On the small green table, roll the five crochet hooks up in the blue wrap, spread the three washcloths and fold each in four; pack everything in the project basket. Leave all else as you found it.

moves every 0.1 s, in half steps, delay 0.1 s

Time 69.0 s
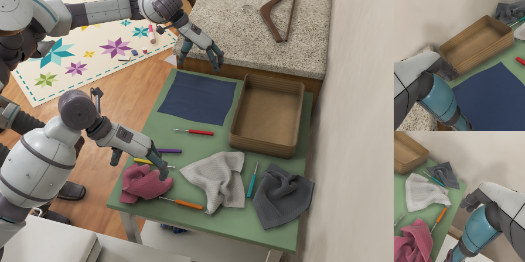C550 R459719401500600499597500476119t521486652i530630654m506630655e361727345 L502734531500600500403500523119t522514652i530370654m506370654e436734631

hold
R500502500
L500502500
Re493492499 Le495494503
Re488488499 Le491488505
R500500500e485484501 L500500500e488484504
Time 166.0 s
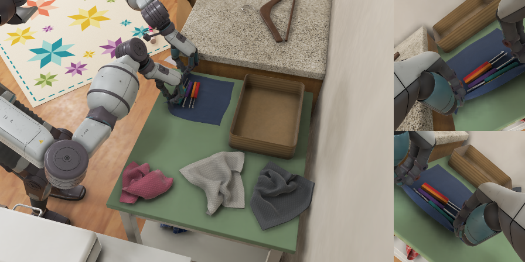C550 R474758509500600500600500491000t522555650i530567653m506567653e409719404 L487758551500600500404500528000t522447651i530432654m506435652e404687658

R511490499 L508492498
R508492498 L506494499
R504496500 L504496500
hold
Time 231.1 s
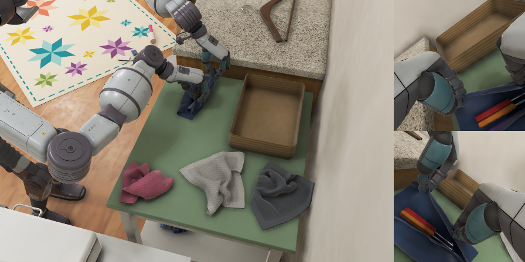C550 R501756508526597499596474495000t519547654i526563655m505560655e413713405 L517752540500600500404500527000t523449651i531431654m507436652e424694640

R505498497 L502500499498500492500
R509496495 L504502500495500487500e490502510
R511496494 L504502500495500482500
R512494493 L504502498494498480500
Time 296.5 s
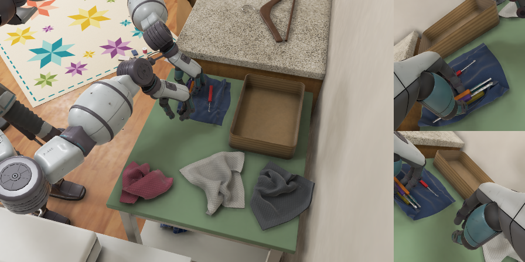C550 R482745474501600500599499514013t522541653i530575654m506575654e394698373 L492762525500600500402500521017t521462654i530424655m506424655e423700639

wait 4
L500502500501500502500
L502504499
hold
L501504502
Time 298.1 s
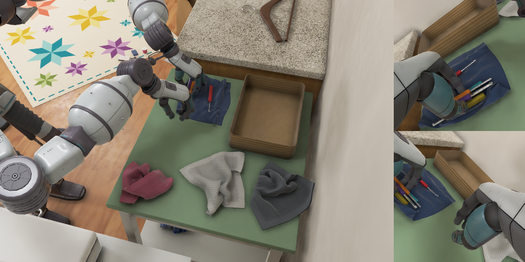C550 R482745474501600500599499514013t522541653i530575654m506575654e394698373 L492762525500600500402500521017t521462654i530424655m506424655e424700639

L500502500497500499500
hold
L498502501
hold
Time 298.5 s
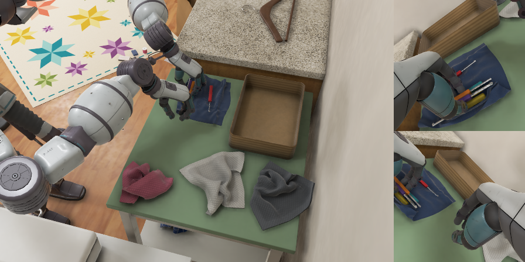C550 R482745474501600500599499514013t522541653i530575654m506575654e394698373 L492762525500600499402500521017t521462654i530424655m506424655e423700639

hold
hold
Lt501490497i499507498
Lt500496499i500503499m500502499
Lt500501500i500499500m500499500
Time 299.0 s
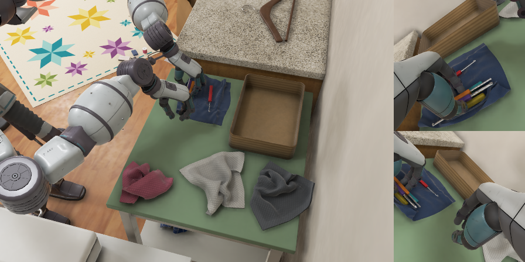C550 R482745474501600500599499514013t522541653i530575654m506575654e394698373 L492762525500600499402500521017t521462654i530424655m506424655e423700639

L500502500503500501500
Li500499500m500499500
Lt500501500i500499500m500499500
Lt500502500i500498500m500497500
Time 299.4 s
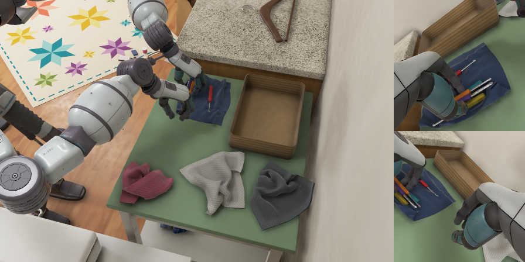C550 R482745474501600500599499514013t522541653i530575654m506575654e394698373 L492762525500600500402500521020t521464654i530423655m505423654e424700639

Lt500503500i500497500m500496500
Lt500503500i500498500
Lt500501500
hold
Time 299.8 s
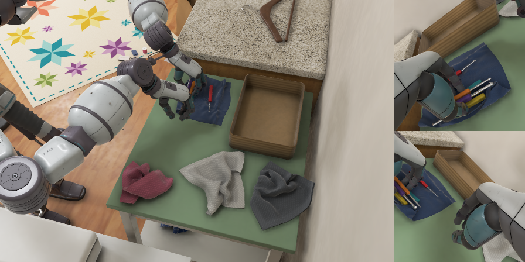C550 R482745474501600500599499514013t522541653i530575654m506575654e394698373 L492762525500600500402500521026t521466654i530420655m505420654e424700639

hold
L500498500t500501500i500499500m500498501
L500496500
L502492499
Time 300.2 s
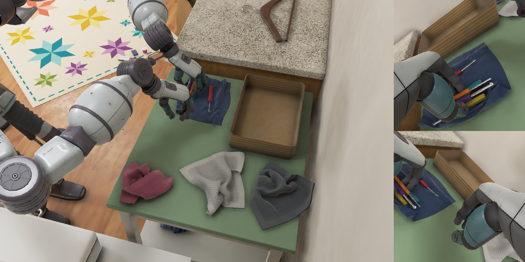C550 R482745474501600500599499514013t522541653i530575654m506575654e394698373 L492762525500600500402500521027t521467654i530419655m505419654e424700639

L502488499m500501500
L502484499t500499500
L500484500
L500484500
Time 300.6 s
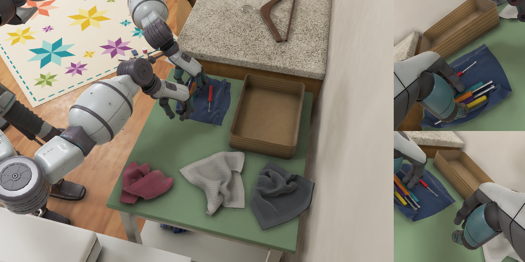C550 R482745474501600500599499514013t522541653i530575654m506575654e394698373 L492760525500600500402500521029t521467654i530419655m505418655e424699639

L500486500t500499500
L502490499
L502494499499498498500
hold
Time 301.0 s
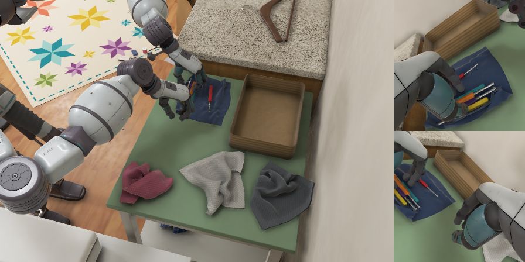C550 R482745474501600500599499514013t522541653i530575654m506575654e394698373 L492757525500600500402500521027t521466654i530419655m505419655e424698639

L500500500500500500500
hold
hold
L504500500t500497499i500502499m500501499
L512502498500498500500t501493498i499505499m500503499
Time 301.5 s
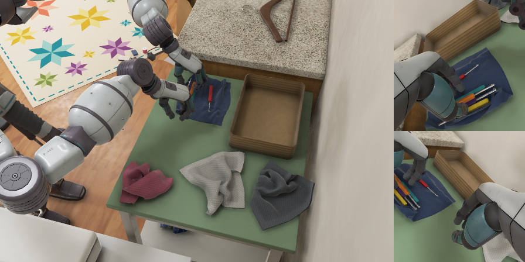C550 R482745474501600500599499514013t522541653i530575654m506575654e394698373 L493757525500600500402500520027t521466654i530419655m505419655e424698639

L522502495500494500500t500497500i500501500m500501500
L533504494500492500500t500496500i500502500m500501500
L543504491500492500500t500494499i500503499m500502500e521500475
L549504490500490500500t500501500i499500500m500501500
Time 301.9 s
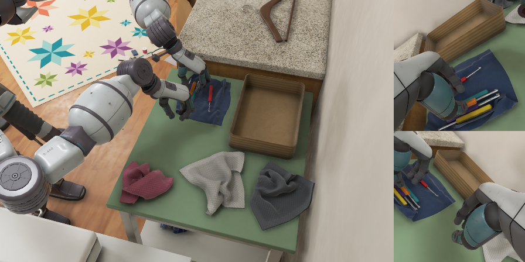C550 R482745474501600500599499514013t522541653i530575654m506575654e394698373 L497757524500600500401500517020t522461653i530421654m505420654e426699636

L551504489500488500500i500499500
L549506490500488500500i500498501
L541512492500492500500
L530520493499494498500t500501500
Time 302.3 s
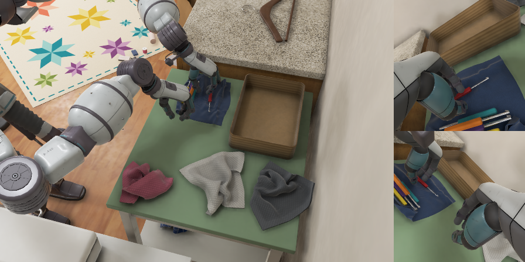C550 R482745474501600500599499514013t522541653i530575654m506575654e394698373 L507758522499600500400499509019t521462653i530422654m506422654e431701630

L519520497
L510514497
hold
hold
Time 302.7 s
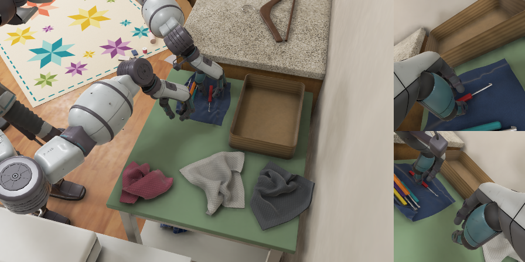C550 R482745474501600500599499514013t522541653i530575654m506575654e394698373 L512761521499600499400499506020t521462653i530421655m506422654e432703626

L500500500
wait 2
L500502500
hold
L500506500
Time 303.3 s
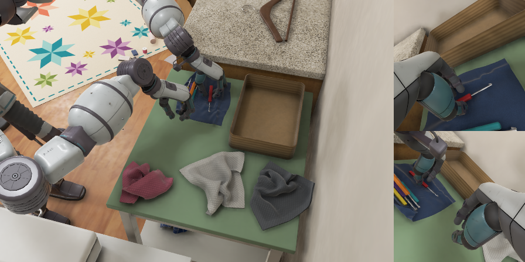C550 R482745474501600500599499514013t522541653i530575654m506575654e394698373 L512762521500600499400500506020t521462653i530421655m506422654e432703626

L500508500
L500510500
L502510499502498499500
L502510499
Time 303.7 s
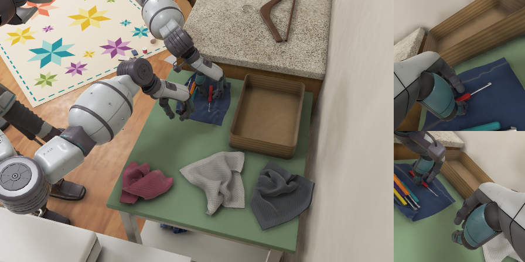C550 R482745474501600500599499514013t522541653i530575654m506575654e394698373 L512764521500600499400500506020t521462653i530421655m506422654e432704626

L499508498e504494498
L500504500e501494502
L500502500
hold
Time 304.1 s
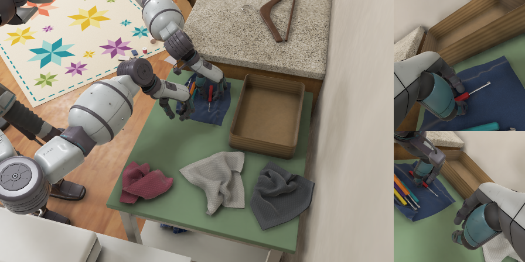C550 R482745474501600500599499514013t522541653i530575654m506575654e394698373 L513765521500600500400500505020t521462653i530421655m506422654e433703626

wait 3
Lt500497500i500504500m500503500
Lt500496500i500506500m500505500
Lt500496500i500506500
Lt500496500i500505500m500505500
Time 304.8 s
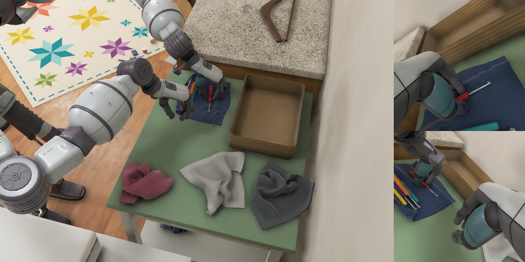C550 R482745474501600500599499514013t522541653i530575654m506575654e394698373 L512765521500600500400500505016t521460653i530424655m506424654e433704626

Lt500496500m500504500
Lt500498500i500503499m500501500
Lt500494498i500506498m500502499
Lt500492498i500508498m500503499
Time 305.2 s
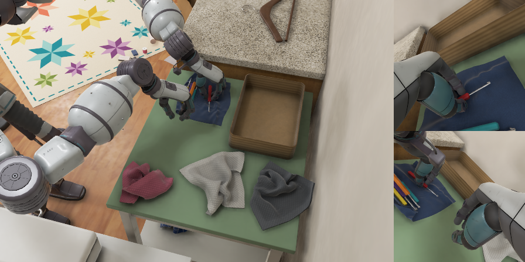C550 R482745474501600500599499514013t522541653i530575654m506575654e394698373 L512765521500600500400500505010t522458654i530428655m505428655e433704626

Li500507498
hold
L500502500501502502500t501492498
hold
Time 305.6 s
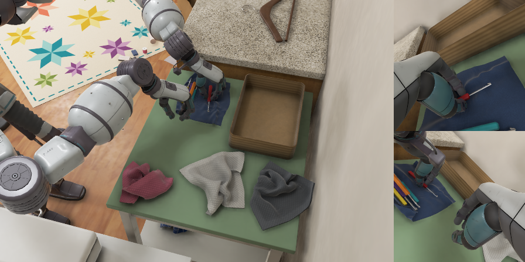C550 R482745474501600500599499514013t522541653i530575654m506575654e394698373 L512765521500600500400500505009t521458654i530430655m505428655e433704626

hold
hold
hold
hold
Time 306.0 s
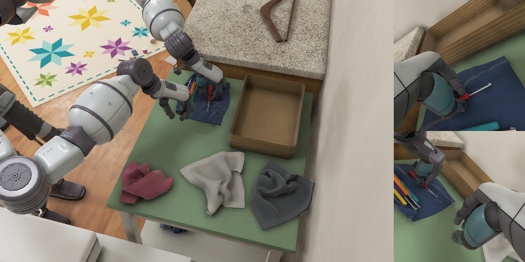C550 R482745474501600500599499514013t522541653i530575654m506575654e394698373 L512765521500600501400500506009t521458654i530430655m505428655e433703625

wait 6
L501500502
L501498502
L500494500
L500490500
